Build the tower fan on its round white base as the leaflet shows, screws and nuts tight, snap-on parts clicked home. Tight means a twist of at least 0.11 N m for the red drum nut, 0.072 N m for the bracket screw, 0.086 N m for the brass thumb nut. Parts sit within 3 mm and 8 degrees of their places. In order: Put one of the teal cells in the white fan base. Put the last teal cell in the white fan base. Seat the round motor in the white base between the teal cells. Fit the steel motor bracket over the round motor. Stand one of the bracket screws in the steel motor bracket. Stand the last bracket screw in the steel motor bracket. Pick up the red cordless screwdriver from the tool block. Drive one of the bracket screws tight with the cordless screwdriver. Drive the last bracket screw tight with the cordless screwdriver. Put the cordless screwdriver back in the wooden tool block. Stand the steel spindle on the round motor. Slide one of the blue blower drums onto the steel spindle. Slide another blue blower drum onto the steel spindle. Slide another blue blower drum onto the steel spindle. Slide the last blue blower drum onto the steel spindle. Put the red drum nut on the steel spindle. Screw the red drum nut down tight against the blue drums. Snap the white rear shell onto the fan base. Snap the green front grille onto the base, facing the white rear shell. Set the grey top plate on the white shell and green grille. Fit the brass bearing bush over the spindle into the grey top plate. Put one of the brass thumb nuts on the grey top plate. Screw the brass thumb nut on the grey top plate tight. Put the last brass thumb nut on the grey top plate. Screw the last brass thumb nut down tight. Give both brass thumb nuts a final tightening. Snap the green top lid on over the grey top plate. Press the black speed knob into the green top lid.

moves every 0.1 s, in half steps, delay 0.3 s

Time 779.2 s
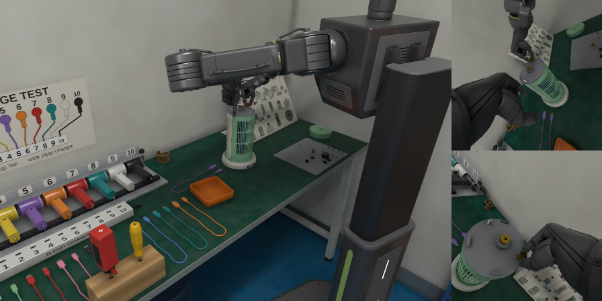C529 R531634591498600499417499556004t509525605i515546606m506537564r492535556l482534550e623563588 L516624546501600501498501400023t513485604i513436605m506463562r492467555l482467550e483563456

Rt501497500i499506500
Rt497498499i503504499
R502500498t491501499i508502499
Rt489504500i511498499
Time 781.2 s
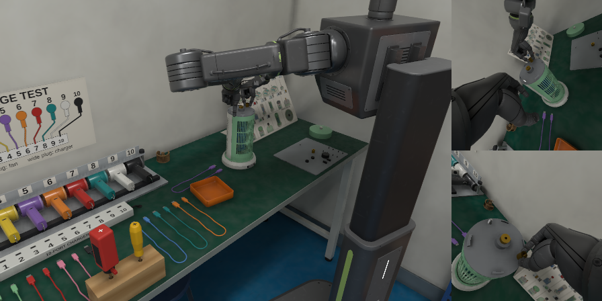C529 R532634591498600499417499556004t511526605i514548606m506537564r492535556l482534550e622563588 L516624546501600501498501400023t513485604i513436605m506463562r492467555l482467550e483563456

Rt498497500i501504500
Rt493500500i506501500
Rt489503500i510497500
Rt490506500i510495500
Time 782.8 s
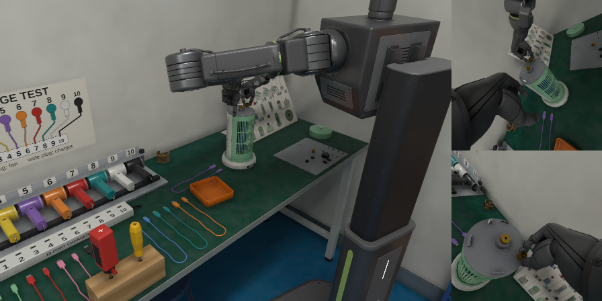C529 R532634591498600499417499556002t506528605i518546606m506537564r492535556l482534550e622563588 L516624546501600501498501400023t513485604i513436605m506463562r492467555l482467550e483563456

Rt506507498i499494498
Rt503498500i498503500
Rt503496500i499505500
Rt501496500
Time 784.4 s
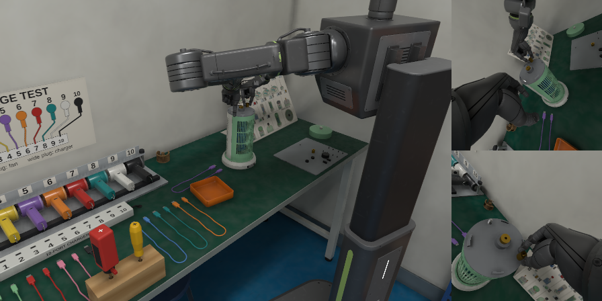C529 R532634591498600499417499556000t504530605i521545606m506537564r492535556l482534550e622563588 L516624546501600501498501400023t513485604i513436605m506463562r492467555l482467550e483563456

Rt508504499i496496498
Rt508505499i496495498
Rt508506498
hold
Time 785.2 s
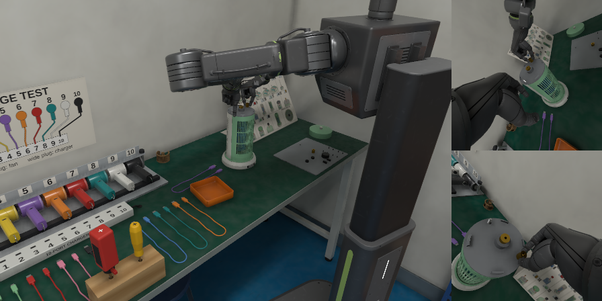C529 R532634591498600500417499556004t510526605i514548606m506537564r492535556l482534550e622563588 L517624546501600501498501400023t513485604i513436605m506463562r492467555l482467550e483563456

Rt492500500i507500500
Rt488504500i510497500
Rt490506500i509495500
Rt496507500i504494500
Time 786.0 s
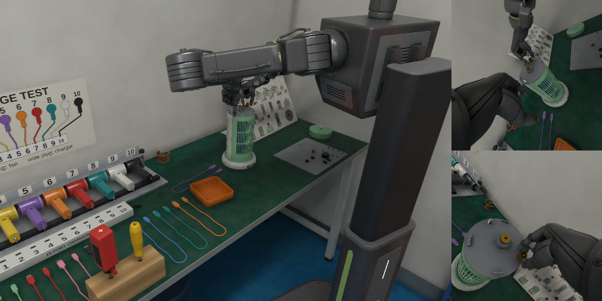C529 R532634591498600499417499556002t502528605i524547607m506537564r492535556l482534550e622563588 L516624546501600501498501400023t513485604i513436605m506463562r492467555l482467550e483563456

Rt506503500i497496499
Ri497496498
Rt507503499i496496498
Rt508504499i496496498
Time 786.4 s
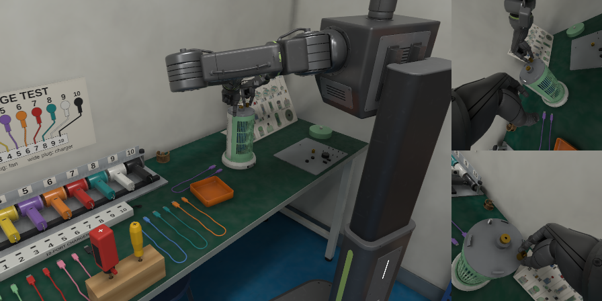C529 R532634591498600499417499556000t505530605i521545606m506537564r492535556l482534550e622563588 L516624546501600501498501400023t513485604i513436605m506463562r492467555l482467550e483563456

Rt508505498i496496498
Rt508506498i497495498
hold
Rt504500500i499500500
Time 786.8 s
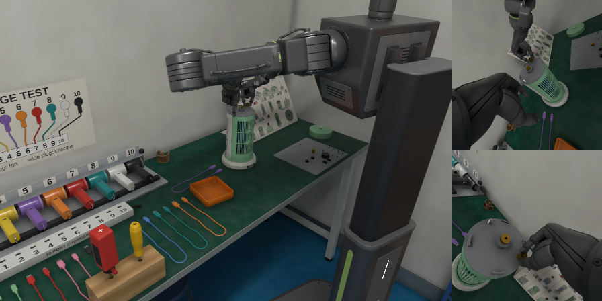C529 R532634591498600500417499556003t508527605i516547606m506537564r492535556l482534550e622563588 L516624546501600501498501400023t513485604i513436605m506463562r492467555l482467550e483563456

Rt503498500i499503500
Rt502496500i499505500
Rt500497500i501504500
Rt494499500i505502500
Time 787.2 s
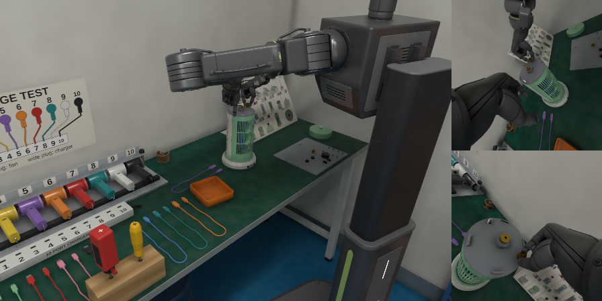C529 R532634591498600499417499556006t512525605i513549606m506537564r492535556l482534550e623563588 L517624546501600501498501400023t513485604i513436605m506463562r492467555l482467550e483563456

Rt490502500i509498500
Rt489505500i510495500
Rt494506500i506494500
Rt500507499i501493499
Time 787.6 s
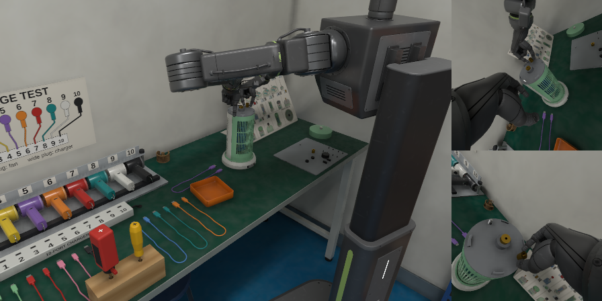C529 R531634591498600500417499556010t509522605i516553606m506537564r492535556l482534550e622563588 L516624545501600501498501400023t513485604i513436605m506463562r492467555l482467550e483563456

Rt505508499i496492498
Rt506507499i495492498
Rt506504500i497496499
Rt506503500i497496499
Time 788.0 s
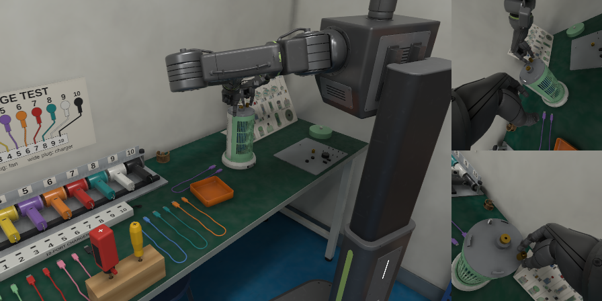C529 R532634591498600499417499556000t503529605i523545606m506537564r492535556l482534550e622563588 L516624546501600501498501400023t513485604i513436605m506463562r492467555l482467550e483563456

hold
Rt507503499i496496498
Rt508504499i496496498
Ri496496498
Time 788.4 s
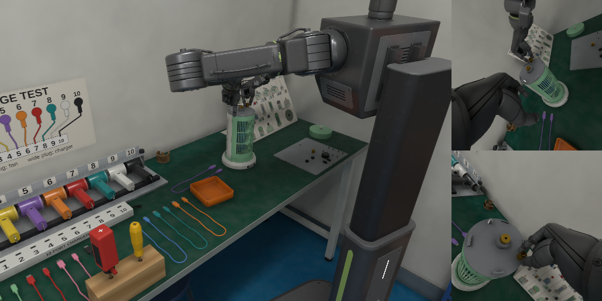C529 R532634591498600499417499556000t505529605i520545606m506537564r492535556l482534550e622563588 L516624546501600501498501400023t513485604i513436605m506463562r492467555l482467550e483563456

Rt508505498i497495498
hold
Rt507507498i499494498
Rt504499500i499502500
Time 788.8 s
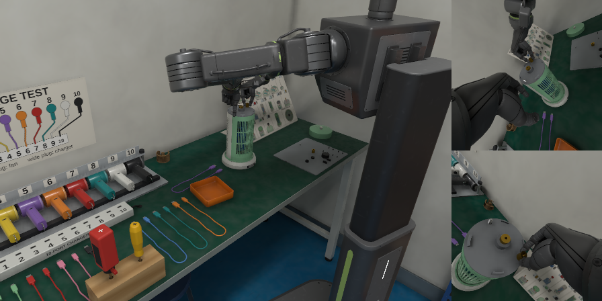C529 R532634591498600499417499556003t508527605i516547606m506537564r492535556l482534550e622563588 L516624546501600501498501400023t513485604i513436605m506463562r492467555l482467550e483563456

Rt503496500i499505500
Rt501496500
Rt496498500i503503500
Rt491501500i508499500
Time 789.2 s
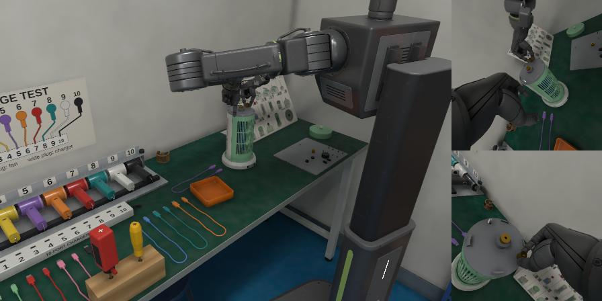C529 R532634591498600499417499556006t513525605i513549606m506537564r492535556l482534550e622563588 L516624546501600501498501400023t513485604i513436605m506463562r492467555l482467550e483563456

Rt488504500i510496500
Rt492506500i508494500
Rt497507499i502494499
Rt503508499i497493498
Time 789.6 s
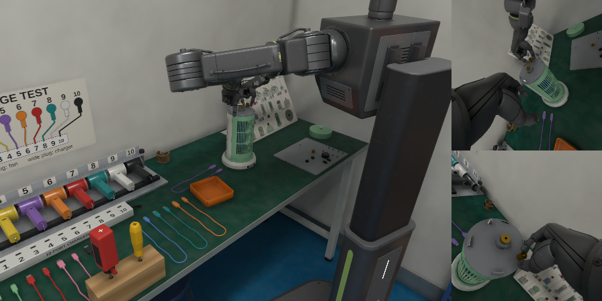C529 R532634591498600500417499556010t507523605i519552606m506537564r492535556l482534550e622563588 L516624546501600501498501400023t513485604i513436605m506463562r492467555l482467550e483563456

Rt506508499i495492498
Rt507504500i497495499
Ri497496499
Rt506503500
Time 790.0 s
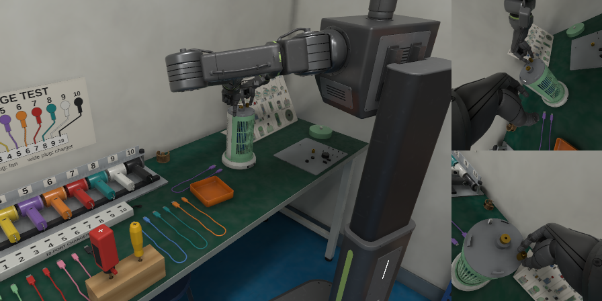C529 R532634591498600500417499556000t503530604i522545606m506537564r492535556l482534550e622563588 L516624546501600501498501400023t513485604i513436605m506463562r492467555l482467550e483563456

Rt507503499i497496498
R504500498t507503499i496496498
Rt508504499i496496498
Rt508504499i496495498
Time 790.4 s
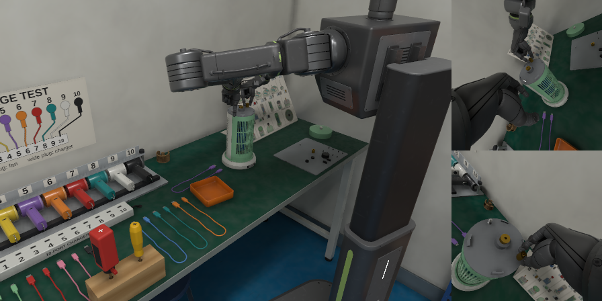C529 R532634591498600499417499556000t505529605i520546606m506537564r492535556l482534550e622563588 L516624546501600501498501400023t513485604i513436605m506463562r492467555l482467550e483563456

Rt508505499
hold
Rt505499500i499501500
Rt504496500i499504500
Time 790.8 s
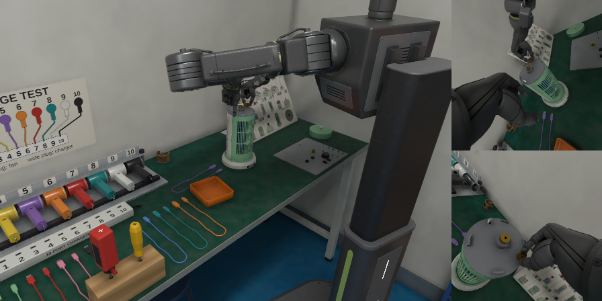C529 R532634591498600500417499556003t508527605i515548606m506537564r492535556l482534550e623563588 L516624546501600501498501400023t513485604i513436605m506463562r492467555l482467550e483563456

Rt504495500i499505500
Rt499497500i501503500
Rt493499500i506501500
Rt489503500i510497500
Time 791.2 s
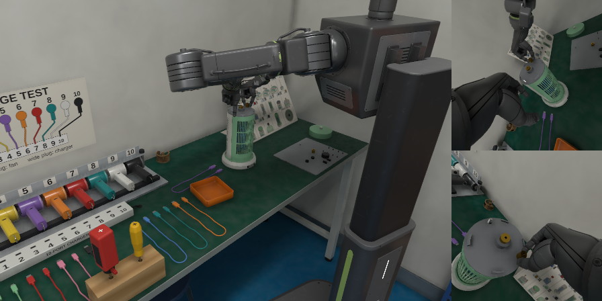C529 R532634591498600499417499556008t513524605i513551606m506537564r492535556l482534550e623563588 L517624546501600501498501400023t513485604i513436605m506463562r492467555l482467550e483563456

Rt490506500i510495500
Rt495507500i505494500
Rt501507500i499493499
Rt505508499i495492498
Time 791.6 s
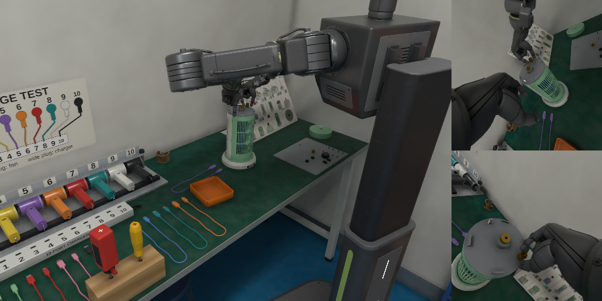C529 R532634591498600499417499556009t505523605i521551606m506537564r492535556l482534550e623563588 L516624546501600501498501400023t513485604i513436605m506463562r492467555l482467550e483563456

Rt506507499i495493498
Rt506503500i497496499
Rt506503500i497496499
Rt506503499i497496498
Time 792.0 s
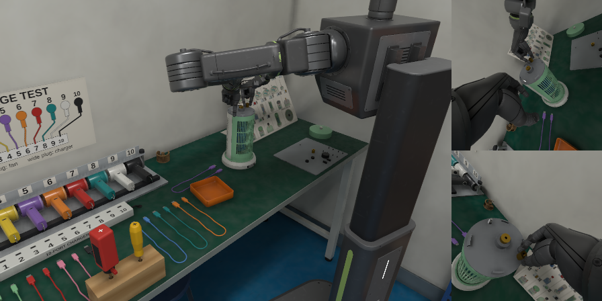C529 R532634591498600499417499556000t504531605i522545606m506537564r492535556l482534550e623563588 L516624546501600501498501400023t513485604i513436605m506463562r492467555l482467550e483563456

Rt507503499i497496498
Rt507504499i496495498
Rt508504499i496495498
Rt508505498
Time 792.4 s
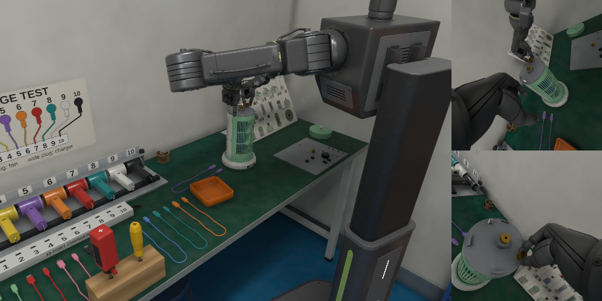C529 R532634591498600499417499556000t505529605i519546607m506537564r492535556l482534550e623563588 L516624546501600501498501400023t513485604i513436605m506463562r492467555l482467550e483563456

Ri498494498
hold
Rt503498500i499502500
Rt502496500i499505500
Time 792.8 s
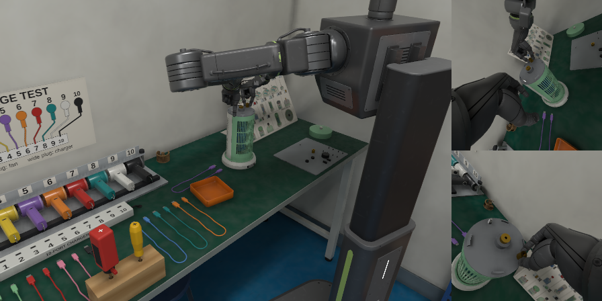C529 R532634591498600500417499556004t510526605i515548606m506537564r492535556l482534550e623563588 L516624546501600501498501400023t513485604i513436605m506463562r492467555l482467550e483563456

Rt501496500i500505500
Rt495498500i504503500
Rt491502500i509499500
Rt489505500i511495500
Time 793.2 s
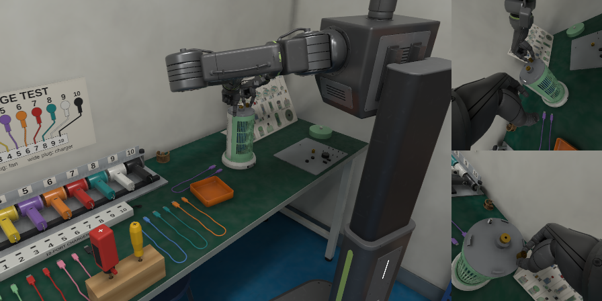C529 R532634591498600499417499556007t513524605i513550606m506537564r492535556l482534550e623563588 L516624546501600501498501400023t513485604i513436605m506463562r492467555l482467550e483563456

Rt493506500i507494500
Rt498506500i501493499
Rt504507499i497492498
Rt506508499i495492498
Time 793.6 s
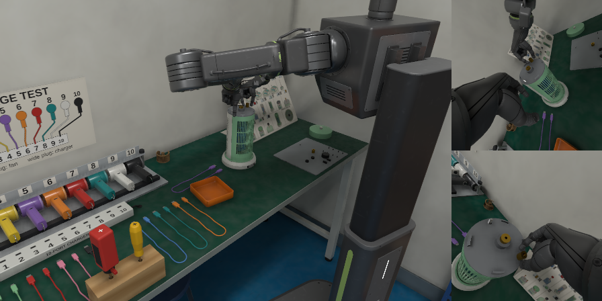C529 R532634591498600499417499556006t503525605i523550607m506537564r492535556l482534550e623563588 L516624546501600501498501400023t513485604i513436605m506463562r492467555l482467550e483563456

Rt506504500i496495499
Ri497496499
Rt506503499i497496498
Rt507503499i497496498
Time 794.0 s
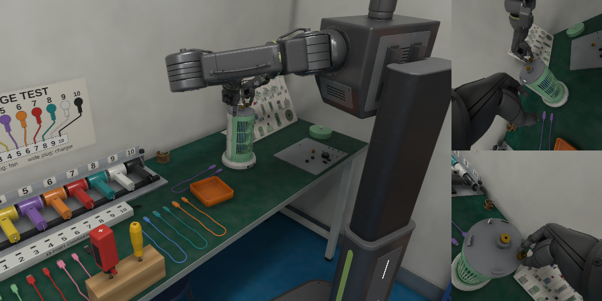C529 R532634591498600500417499556000t504530605i522545606m506537564r492535556l482534550e623563588 L516624546501600501498501400023t513485604i513436605m506463562r492467555l482467550e483563456

Rt507503499i496496498
Rt508505499i496497498
Rt508506498i496496498
Rt508507498
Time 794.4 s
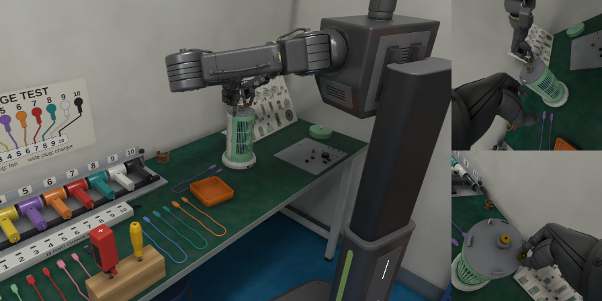C529 R531634591498600499417499556001t506528605i519545606m506537564r492535556l482534550e622563588 L516624546501600501498501400023t513485604i513436605m506463562r492467555l482467550e483563456

Ri499496498
Rt504500500i499503500
Rt503497500i499506500
Ri499506500
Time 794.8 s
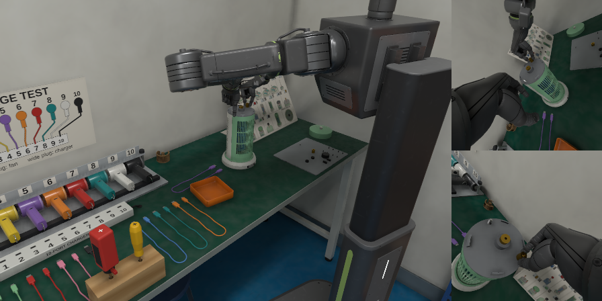C529 R531634591498600500417499556004t510525605i514546606m506537564r492535556l482534550e623563588 L516624546501600501498501400023t513485604i513436605m506463562r492467555l482467550e483563456

Rt498498500i502505500
Rt492500499i507502499
Rt489504499i510499499
Rt490505500i509497499
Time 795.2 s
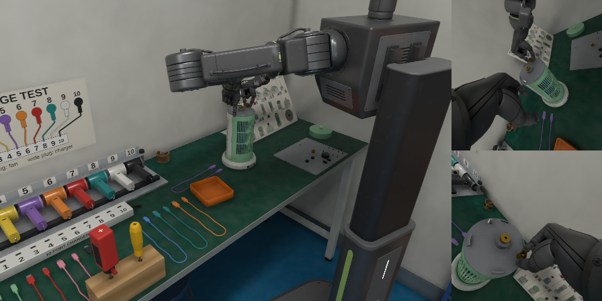C529 R532634591498600500417499556009t514522605i513549607m506537564r492535556l482534550e623563588 L517624546501600501498501400023t513485604i513436605m506463562r492467555l482467550e483563456

Rt496506500i504496499
Rt502507500i499494499
Rt506508499i495492498
Rt507505500i496494499
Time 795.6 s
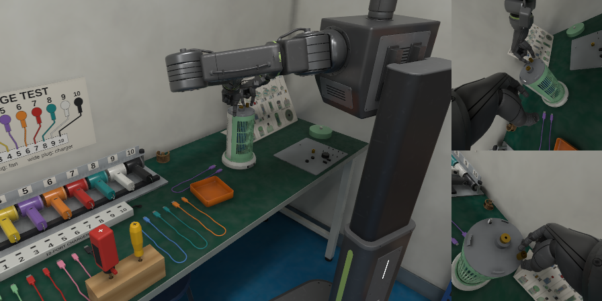C529 R532634591498600499417499556005t502526605i524548606m506537564r492535556l482534550e623563588 L516624546501600501498501400023t513485604i513436605m506463562r492467555l482467550e483563456

Ri497496499
Ri497496499
Rt506503499i496496498
Rt507503499i496496498
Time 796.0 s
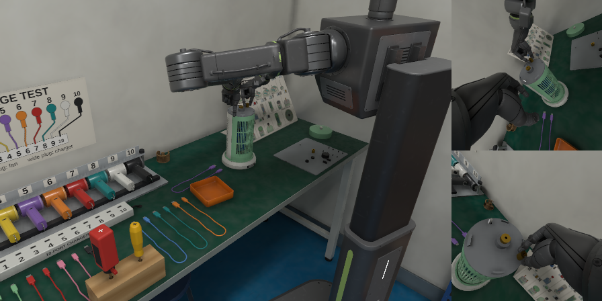C529 R532634591498600500417499556000t504530605i521545606m506537564r492535556l482534550e623563588 L516624546501600501498501400023t513485604i513436605m506463562r492467555l482467550e483563456

Rt507504499i496495498
Rt508505499i497495498
Rt507506498i497495498
Rt506506498
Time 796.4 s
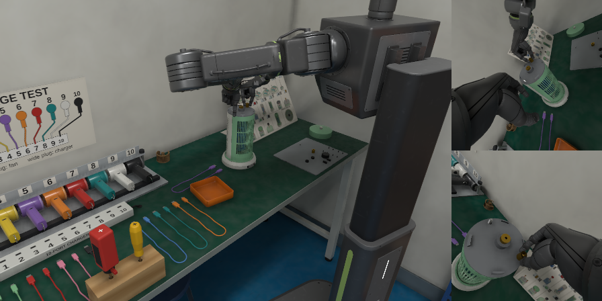C529 R532634591498600499417499556002t507527605i518547606m506537564r492535556l482534550e623563588 L516624546501600501498501400023t513485604i513436605m506463562r492467555l482467550e483563456

Rt503500500i498500500
Rt502498500i499503500
Rt502496500i499505500
Rt500497499i501504499
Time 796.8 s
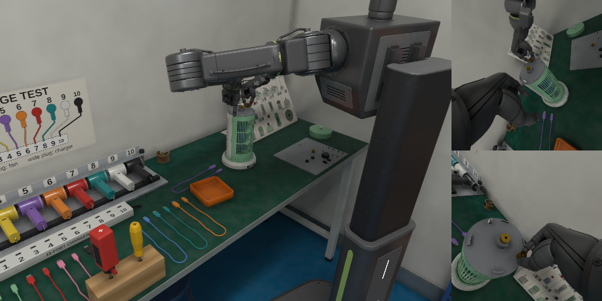C529 R532634591498600499417499556004t512526605i513548606m506537564r492535556l482534550e623563588 L517624546501600501498501400023t513485604i513436605m506463562r492467555l482467550e483563456

Rt494498500i505501500
Rt490502500i510498500
Rt489505500i510495500
Rt494507500i506494500
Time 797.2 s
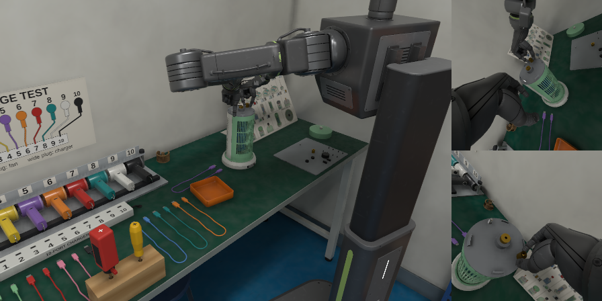C529 R532634591498600500417499556010t513522605i513553606m506537564r492535556l482534550e623563588 L516624546501600501498501400023t513485604i513436605m506463562r492467555l482467550e483563456

Rt500507499i500493499
Rt505508499i496492498
Rt506507499i495492498
Rt506503500i497495499
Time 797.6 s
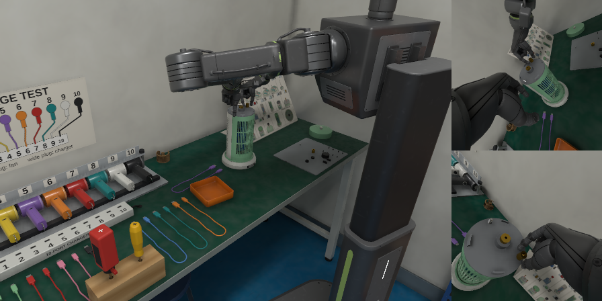C529 R532634591498600499417499556003t502527605i524548606m506537564r492535556l482534550e623563588 L516624546501600501498501400023t513485604i513436605m506463562r492467555l482467550e483563456

Ri497496499
Rt507503500i497496498
Rt507503499i496496498
Rt508503499i496496498
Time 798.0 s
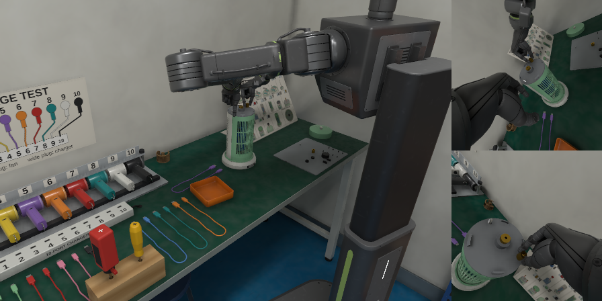C529 R532634591498600500417499556000t504530605i521545606m506537564r492535556l482534550e623563588 L516624546501600501498501400023t513485604i513436605m506463562r492467555l482467550e483563456

Rt508504499i496495498
Rt508505499i497495498
Ri498494498
Rt507506498
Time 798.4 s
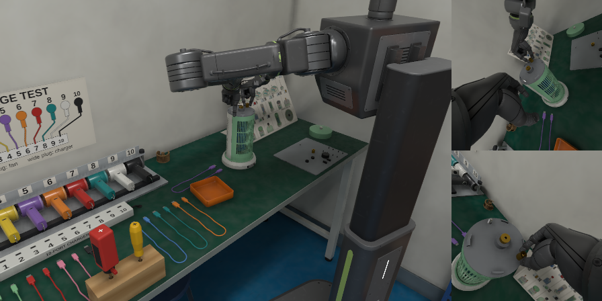C529 R532634591498600499417499556001t506528605i518547606m506537564r492535556l482534550e623563588 L516624546501600501498501400023t513485604i513436605m506463562r492467555l482467550e483563456

Rt504498500i498502500
Rt504495500i499504500
Rt502495500i499504500
Rt497498500i503503500
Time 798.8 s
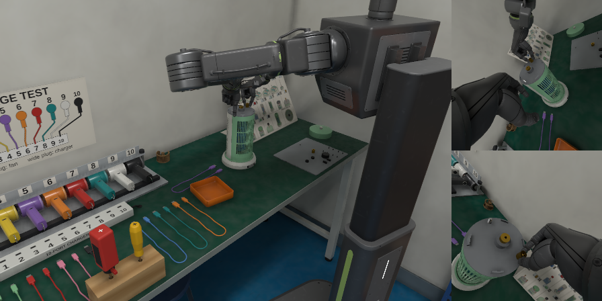C529 R532634591498600500417499556004t511526605i514548606m506537564r492535556l482534550e623563588 L517624546501600501498501400023t513485604i513436605m506463562r492467555l482467550e483563456

Rt491501500i508500500
Rt489504500i511496500
Rt491506500i508494500
Rt497507499i502494499
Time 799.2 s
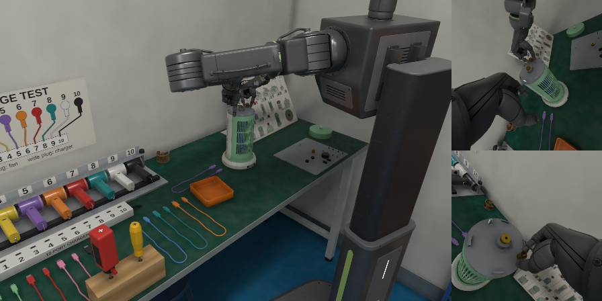C529 R532634591498600500417499556011t511522605i515553606m506537564r492535556l482534550e622563588 L516624545501600501498501400023t513485604i513436605m506463562r492467555l482467550e483563456

Rt503508499i497493498
Rt506508499i495492498
Rt507504500i497495499
hold
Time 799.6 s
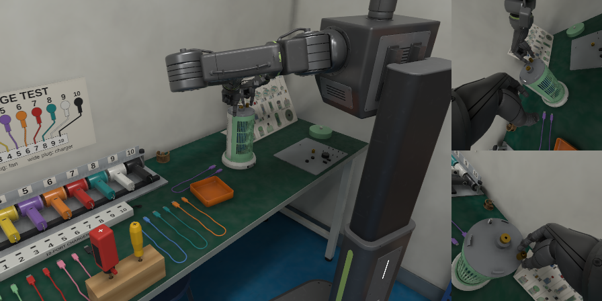C529 R532634591498600499417499556001t502529605i523546606m506537564r492535556l482534550e623563588 L516624546501600501498501400023t513485604i513436605m506463562r492467555l482467550e483563456

Rt506503500i497496499
Rt506503499i496496498
R502500498t507503499
Rt508504499i496495498
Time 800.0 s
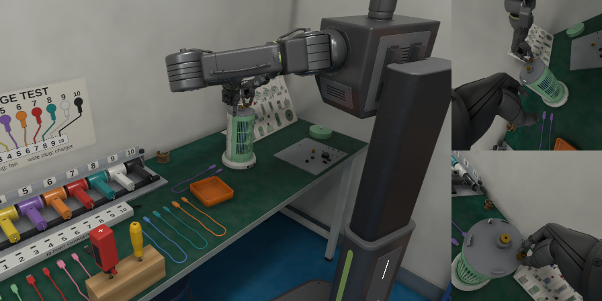C529 R532634591498600500417499556000t505530605i521545606m506537564r492535556l482534550e623563588 L516624546501600501498501400023t513485604i513436605m506463562r492467555l482467550e483563456

Rt508505499
Rt508506498i497495498
hold
Rt504499500i498501500
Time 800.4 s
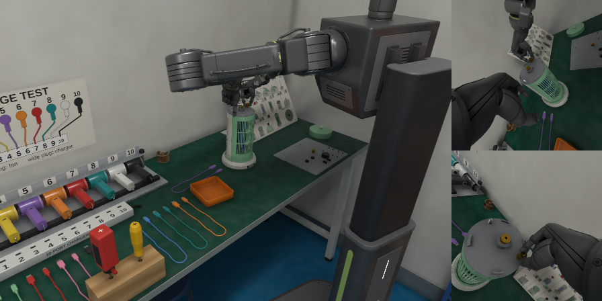C529 R532634591498600500417499556002t507527605i517547606m506537564r492535556l482534550e622563588 L516624546501600501498501400023t513485604i513436605m506463562r492467555l482467550e483563456

Rt504497500i499504500
Rt503496500i499505500
Rt500497500i502504500
Rt493499500i506501500
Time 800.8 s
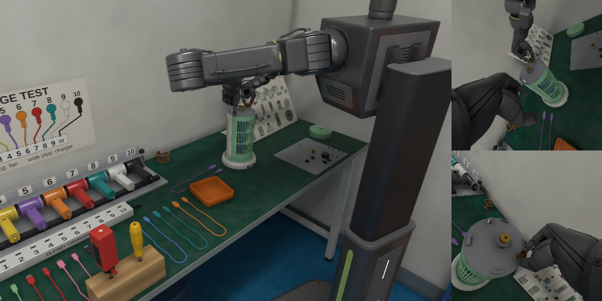C529 R532634591498600499417499556006t511525605i513549606m506537564r492535556l482534550e622563588 L517624546501600501498501400023t513485604i513436605m506463562r492467555l482467550e483563456

Rt489503500i510497500
Rt489505500i509495500
Rt495506500i505494500
Rt501507500i499493499
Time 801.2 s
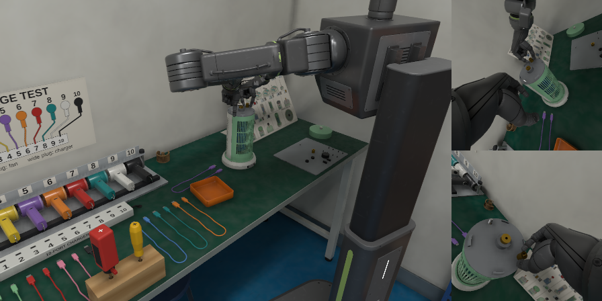C529 R531634591498600500417499556011t511522605i515553606m506537564r492535556l482534550e622563588 L516624545501600501498501400023t513485604i513436605m506463562r492467555l482467550e483563456

Rt506508499i496492498
Rt506507499i495493498
Rt506504500i497496499
Rt506503500
